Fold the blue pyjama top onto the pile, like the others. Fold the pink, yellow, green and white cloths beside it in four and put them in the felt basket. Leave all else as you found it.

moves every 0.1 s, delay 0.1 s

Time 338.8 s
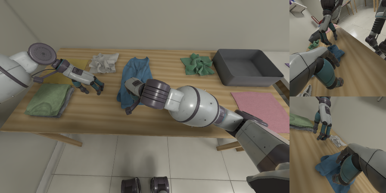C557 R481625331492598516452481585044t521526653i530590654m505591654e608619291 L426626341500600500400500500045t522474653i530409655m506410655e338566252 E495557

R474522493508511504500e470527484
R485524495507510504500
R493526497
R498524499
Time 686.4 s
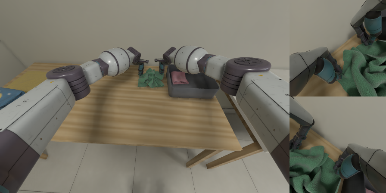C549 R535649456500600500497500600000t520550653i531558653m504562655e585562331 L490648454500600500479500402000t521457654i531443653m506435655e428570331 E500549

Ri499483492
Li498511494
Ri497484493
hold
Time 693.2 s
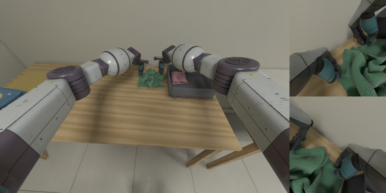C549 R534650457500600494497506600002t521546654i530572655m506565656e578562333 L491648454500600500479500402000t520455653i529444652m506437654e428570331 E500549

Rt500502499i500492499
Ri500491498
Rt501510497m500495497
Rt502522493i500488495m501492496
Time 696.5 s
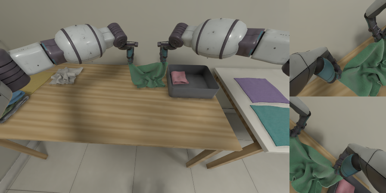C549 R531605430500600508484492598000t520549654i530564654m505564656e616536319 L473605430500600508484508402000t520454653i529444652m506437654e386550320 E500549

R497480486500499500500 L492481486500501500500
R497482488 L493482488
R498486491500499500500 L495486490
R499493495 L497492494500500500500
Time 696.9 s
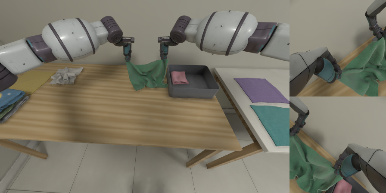C549 R530597425500600509483491598000t520549654i530564654m505564656e620533317 L470597425500600509483509402000t520454653i529444652m506437654e380547317 E500549

R500498499500500500500
hold
hold
hold
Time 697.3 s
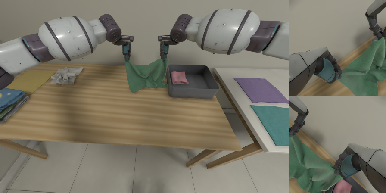C549 R530596424500600509483491598000t520549654i530564654m505564656e620532316 L470595424500600509483509402000t520454653i529444652m506437654e378546315 E500549

R500499499
hold
R500498499 L499499500
hold
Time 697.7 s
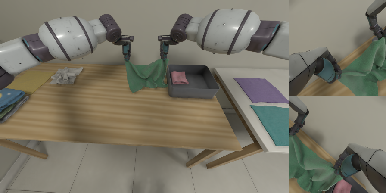C549 R530596424500600509483491598000t520549654i530564654m505564656e620532316 L470595424500600509483509402000t520454653i529444652m506437654e378546316 E500549

hold
hold
hold
hold
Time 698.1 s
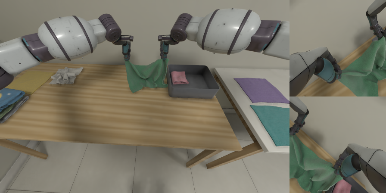C549 R530595424500600509483491598000t520549654i530564654m505564656e621532316 L469595424500600509483509402000t520454653i529444652m506437654e378546315 E500549

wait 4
R499496496 L498496496
R497492492 L494492492
R496486487e505490496 L490486487e487490491
R495483483e505487495 L487483484
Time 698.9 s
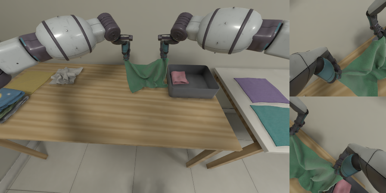C549 R529594422500600509483491598000t520549654i530564654m505564656e621531315 L468594422500600509483509402000t520454653i529444652m506437654e376546314 E500549

R495481482 L487481482
R496483482 L487483482
R496483483 L488484483
R495483483 L489483483
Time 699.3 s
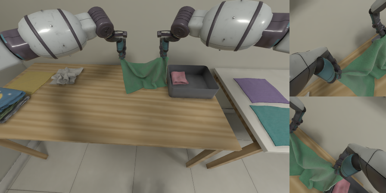C549 R527587415500600509483491598000t520549654i530564654m505564656e624527314 L463587415500600509483509402000t520454653i529444652m506437654e370542309 E500549

R495483482 L489483482
R496483481 L489483481
R496483481e504489495 L489482481
R496484481e505488494 L490483481
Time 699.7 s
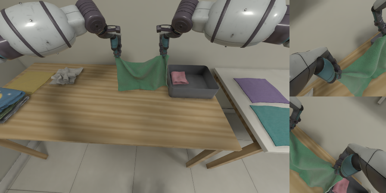C549 R526580407500600509483491598000t520549654i530564654m505564656e626524311 L458580408500600509483509402000t520454653i529444652m506437654e363539304 E500549

R495484480 L490484481
R496483480 L491484480
R496484480 L491483480
R496484479 L492484480e488491487
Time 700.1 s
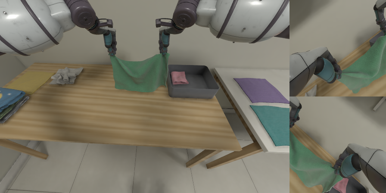C549 R524573399500600509483491598000t520549654i530564654m505564656e629520309 L454573399500600509483509402000t520454653i529444652m506437654e358537298 E500549

R496484479e504489494 L492484479e489490487
R496484479 L492484479e490491487
R496482479 L493483479
R497486478 L493486478
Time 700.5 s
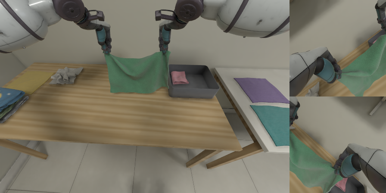C549 R522565390500600510483490598000t520549654i530564654m505564656e630515306 L451565390500600509483509402000t520454653i529444652m506437654e353533292 E500549

R497486478 L493486478
R497485479 L494485479
R497488482 L495487482
R498492487 L496491487
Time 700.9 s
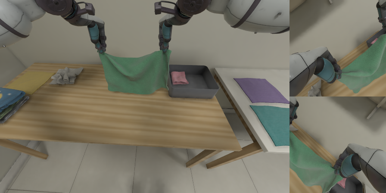C549 R521559381500600510483491598000t520549654i530564654m505564656e632513303 L448559381500600509483509402000t520454653i529444652m506437654e349531286 E500549

R499496494 L498496493
hold
R500500501
hold
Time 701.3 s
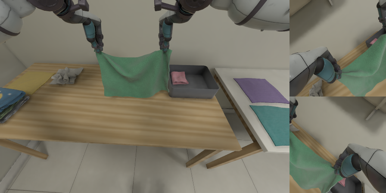C549 R521557377500600509483491598000t520549654i530564654m505564656e633512303 L447557377500600509483509402000t520454653i529444652m506437654e347531284 E500549

hold
hold
hold
hold
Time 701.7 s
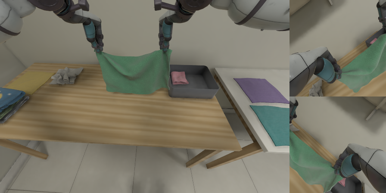C549 R521557377500600509483491598000t520549654i530564654m505564656e633512303 L447557377500600509483509402000t520454653i529444652m506437654e347531284 E500549

hold
hold
hold
hold
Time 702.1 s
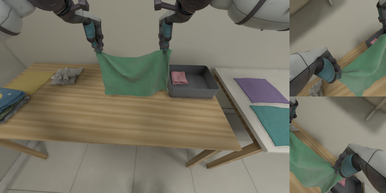C549 R521557377500600509483491598000t520549654i530564654m505564656e633512303 L447557377500600509483509402000t520454653i529444652m506437654e347531284 E500549

hold
hold
hold
hold
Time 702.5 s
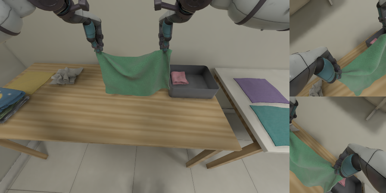C549 R521557377500600509483491598000t520549654i530564654m505564656e633512303 L447557377500600509483509402000t520454653i529444652m506437654e347531284 E500549

hold
hold
hold
hold
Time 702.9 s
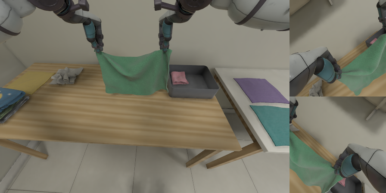C549 R521557377500600509483491598000t520549654i530564654m505564656e633512303 L447557377500600509483509402000t520454653i529444652m506437654e347531284 E500549

hold
hold
hold
hold
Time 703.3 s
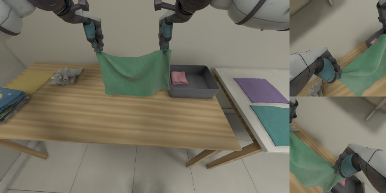C549 R521557377500600509483491598000t520549654i530564654m505564656e633512303 L447557377500600509483509402000t520454653i529444652m506437654e347531284 E500549

hold
hold
hold
hold
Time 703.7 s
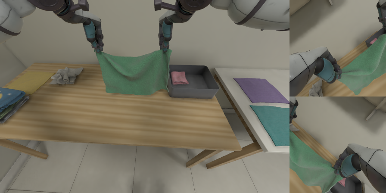C549 R521557377500600509483491598000t520549654i530564654m505564656e633512303 L447557377500600509483509402000t520454653i529444652m506437654e347531284 E500549

hold
hold
hold
R500502496 L500502496
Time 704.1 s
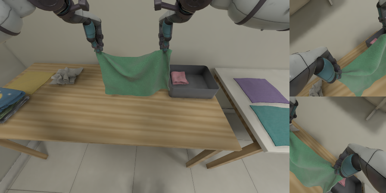C549 R521557377500600509483491598000t520549654i530564654m505564656e633512303 L447557377500600509483509402000t520454653i529444652m506437654e347531284 E500549

R500505491 L499504491
R501508485e507501494 L498507485
R501510481e507501493 L497510481e491501486
R501511479e507503494 L497512479
